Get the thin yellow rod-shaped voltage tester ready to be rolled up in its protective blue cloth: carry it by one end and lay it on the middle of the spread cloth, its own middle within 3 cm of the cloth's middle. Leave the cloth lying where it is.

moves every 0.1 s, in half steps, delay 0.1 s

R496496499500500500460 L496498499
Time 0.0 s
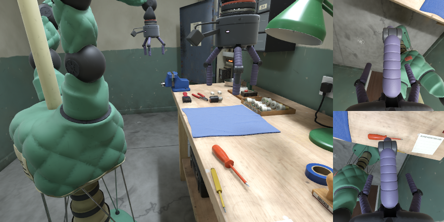C520 R537522350500600500575500434102e462421371 L482510508500600500575500434102e400427488

R489518496500506500460
R476548489500516500460
R464586483500526500500 L497496501
R457610478501532498500
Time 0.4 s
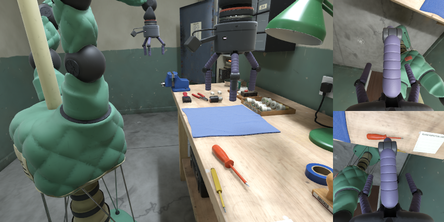C520 R535527349499600500572500430097e463421371 L482510508500600500575500434102e400427488

R455626477499534497460
R455634477498534499476
R464628483498532499500
R472616488500532500500
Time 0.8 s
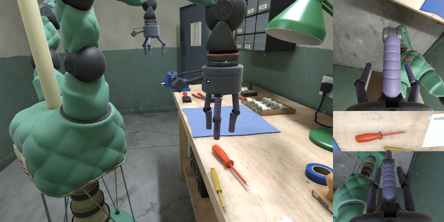C520 R529548345500600500557500418048e469425368 L482510508500600500575500434102e400427488

R483584494501526498500
R490548498
hold
R496502501498502499500
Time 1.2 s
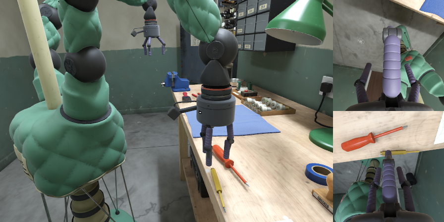C520 R526562344500600501545501411048e476431364 L482510508500600500575500434102e400427488

hold
L496498499
R498496499
R498502499
R498526499
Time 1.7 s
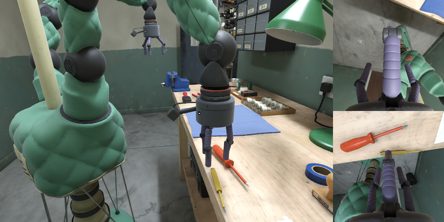C520 R526562344500600500545500411048e477431364 L482510508500600500575500434102e400427488

R499550497
R499564497
R499560497500498500500
R498546499
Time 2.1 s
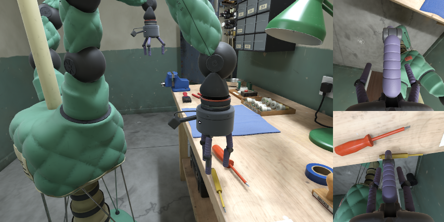C520 R526569344500600500545500411048e481435362 L482510508500600500575500434102e400427488

R496530501
hold
hold
R498498499
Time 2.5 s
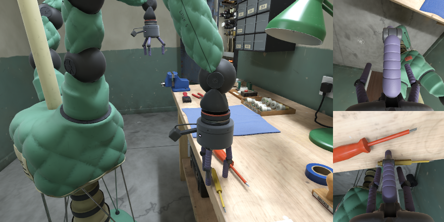C520 R526575344500600500546500411048e485439360 L482510508500600500575500434102e400427488

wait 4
R496494499
hold
R496494501
R496494501
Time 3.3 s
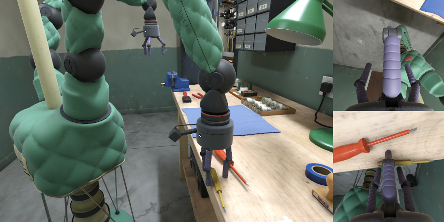C520 R526575344500600500546500411048e485439360 L482510508500600500575500434102e400427488

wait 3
R498492499
R498490499
R498490499
hold
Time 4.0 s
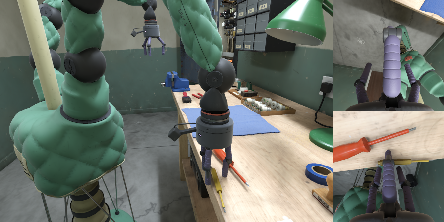C520 R526575344500600500546500411048e484438360 L482510508500600500575500434102e400427488

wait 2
R496496501500500500460
R496496501500500500460
R496496501500500500460
R498496499
hold
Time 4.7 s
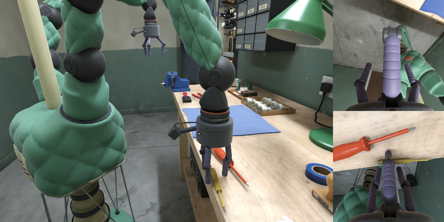C520 R526574344500600500546500411048e484438360 L482510508500600500575500434102e400427488

R498496499501500498461
hold
R496504501500500500500
hold
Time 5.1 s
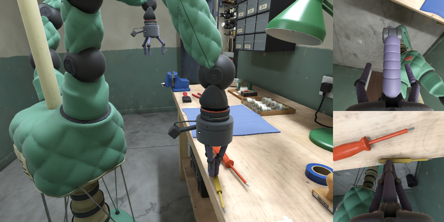C520 R526573344500600500546500411002e483438361 L482510508500600500575500434102e400427488

hold
R497486501
R499460504
R502438518
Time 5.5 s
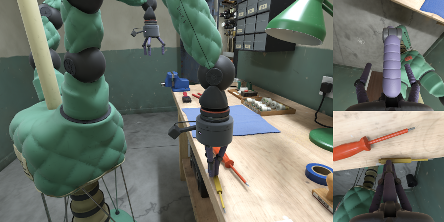C520 R526573344500600500546500411002e483438361 L482510508500600500575500434102e400427488

R508432541
R511446551
hold
hold
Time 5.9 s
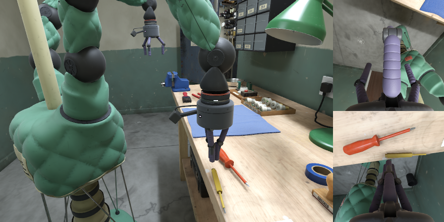C520 R527564349500600499546499411002e478432365 L482510508500600500575500434102e400427488

R501494504
hold
hold
R496496501500500500540
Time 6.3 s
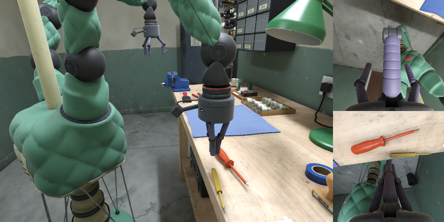C520 R528563351500600500546500411002e477432365 L482510508500600500575500434102e400427488

R496496501500500500540
R496496499500500500540
R498498499500500500540
R498498499500500500540
R498498499500500500526
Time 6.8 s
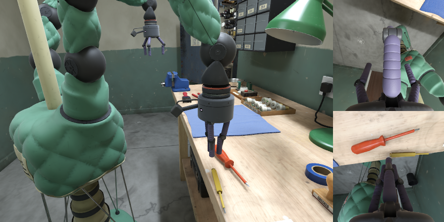C520 R528563351500600500546500411022e477432365 L482510508500600500575500434102e400427488

hold
hold
hold
hold
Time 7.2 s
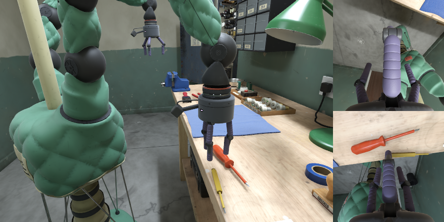C520 R528563351500600500546500411048e478432365 L482510508500600500575500434102e400427488

R495498496
R491514478
R486534457
R487554455500502500500
R489562464
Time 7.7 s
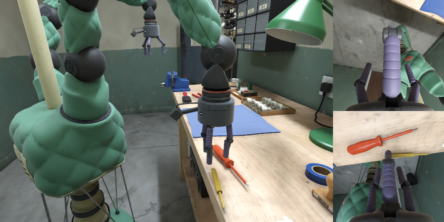C520 R527565348500600500546500411048e479433364 L482510508500600500575500434102e400427488

R493552483
R494536494501502498500
R496518499
hold
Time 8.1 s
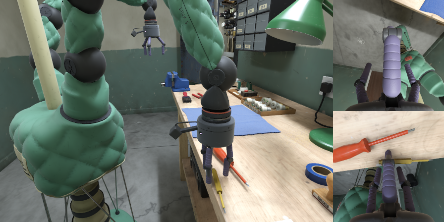C520 R526575344500600500545500411048e484438360 L482510508500600500575500434102e400427488

hold
hold
R498496499498500499460
R498496499500500500460
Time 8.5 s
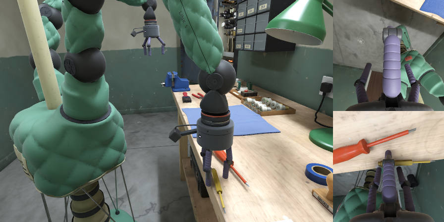C520 R526576344500600500544500410048e485439360 L482510508500600500575500434102e400427488

R496496499500500500460
hold
hold
R498498499500500500460
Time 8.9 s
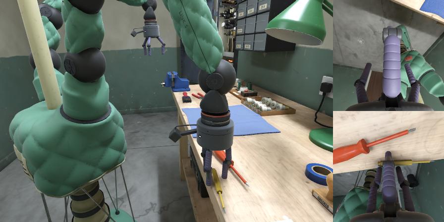C520 R526576344500600500544500410043e485439360 L482510508500600500575500434102e400427488

R497498501500500500472
hold
R497492501
R499468502
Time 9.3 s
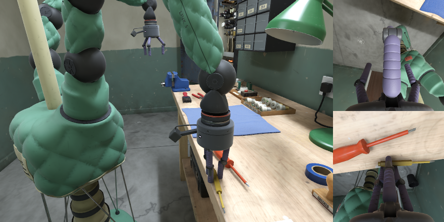C520 R526576344500600500544500410021e485439360 L482510508500600500575500434102e400427488

R501444509
R507432528
R510438548
R510458544
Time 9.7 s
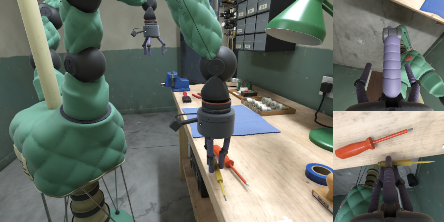C520 R527568346500600500544500410020e481435362 L482510508500600500575500434102e400427488

R507478528
hold
hold
hold
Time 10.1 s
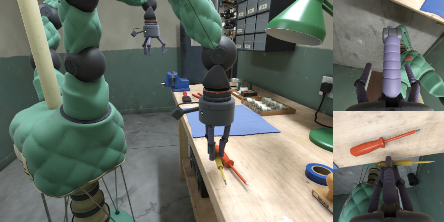C520 R529565351500600500544500410020e479433365 L482510508500600500575500434102e400427488

hold
R509496539
R523496578
R534496617
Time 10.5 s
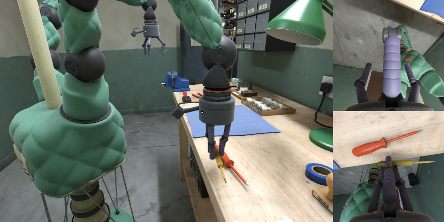C520 R529565354500600500544500410020e479433365 L482510508500600500575500434102e400427488

R539496633
R540496642
R542496643
R541496645
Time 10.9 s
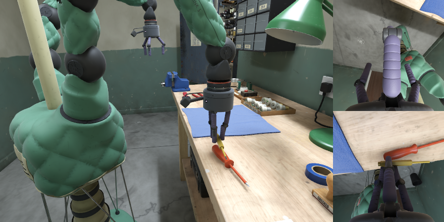C520 R536564375500600499544499410020e482434370 L482510508500600500575500434102e400427488

R541498645
R543496647
R543496645
R543496645
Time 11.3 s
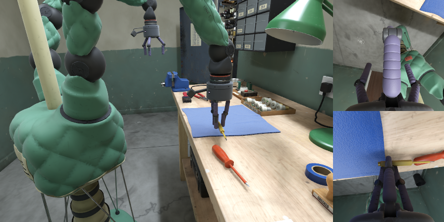C520 R543564399500600499544499410020e489437376 L482510508500600500575500434102e400427488

R541498645
R541498645
R541498645
R541502645
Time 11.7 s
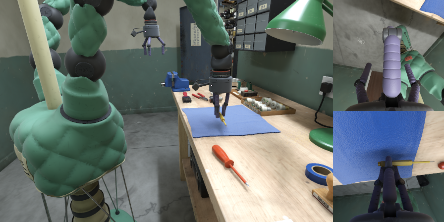C520 R551565423500600499544499410020e497442387 L482510508500600500575500434102e400427488

R541512640
R534532619
R524550592
R513550553
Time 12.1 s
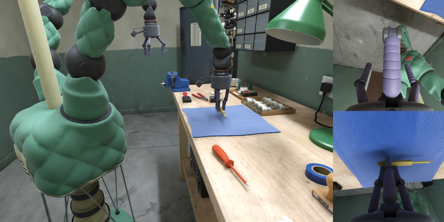C520 R557568444499600499544500410020e505449400 L482510508500600500575500434102e400427488

R506540525
R500522506 L496496499
hold
hold
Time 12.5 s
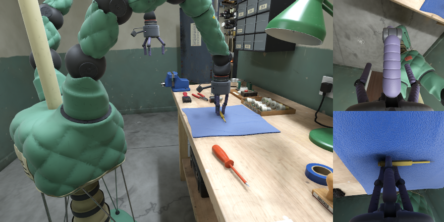C520 R559574449500600500544500410020e509456405 L482510508500600500575500434102e399427488

hold
R498496499500500500540
R498494499500500500540
R498494499500500500540
R498496499500500500540
R497496501500500500540
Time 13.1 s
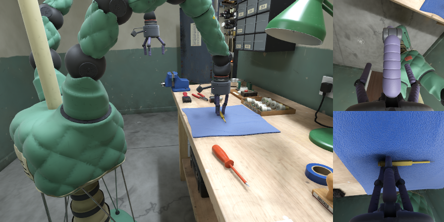C520 R559574449500600500544500410022e509456405 L482510508500600500575500434102e400427488

R497496501500500500540
R496496501500500500540
R496490499500500500540
R492462497501500498540
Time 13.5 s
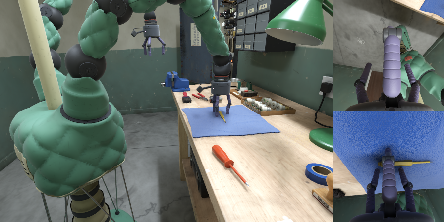C520 R559574450500600500544500410061e509456406 L482510508500600500575500434102e400427488

R488428493501500498540
R472402483
R456392474
R444394467
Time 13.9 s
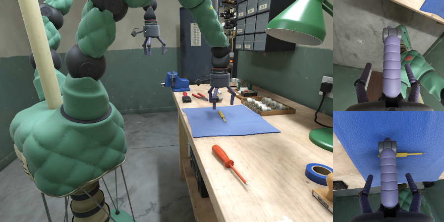C520 R556564448501600500544500410102e505450403 L482510508500600500575500434102e400427488

R441406464
R454434473
hold
hold
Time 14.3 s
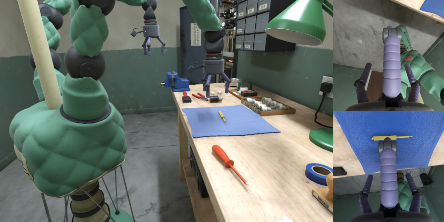C520 R548550443501600501544500410102e495439395 L482510508500600500575500434102e400427488

hold
hold
hold
hold
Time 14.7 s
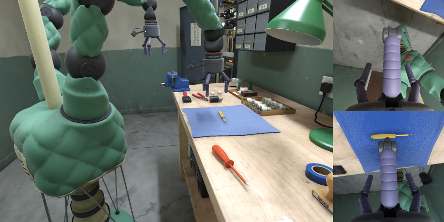C520 R548550443500600500544500410102e494438395 L482510508500600500575500434102e400427488

hold
hold
hold
hold
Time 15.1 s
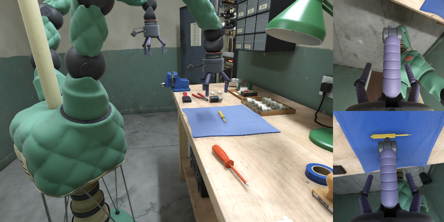C520 R548550443500600500544500410102e494438395 L482510508500600500575500434102e400427488

hold
hold
hold
hold
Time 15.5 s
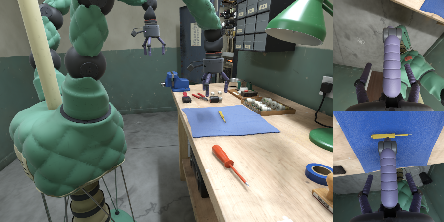C520 R548550443500600500544500410102e494438395 L482510508500600500575500434102e400427488

done
